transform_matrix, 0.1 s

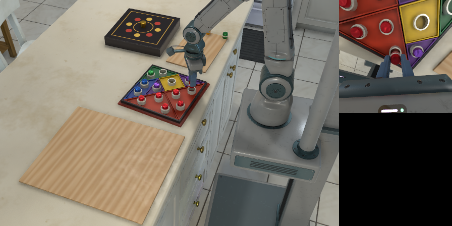R 368 -52 69, 1 0 -100, 41 -91 0, 23. Base. Camera 142 1175 1096, 18 -70 -69, -97 -25 0
matrix: 0.911 0.412 0.008 0.368 0.412 -0.911 0.002 -0.052 0.008 0.002 -1.000 0.069; gripper: 0.023
base: 0.000 0.000 0.000

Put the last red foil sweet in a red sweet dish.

matrix: 0.911 0.413 0.009 0.369 0.413 -0.911 0.002 -0.051 0.009 0.002 -1.000 0.066; gripper: 0.020
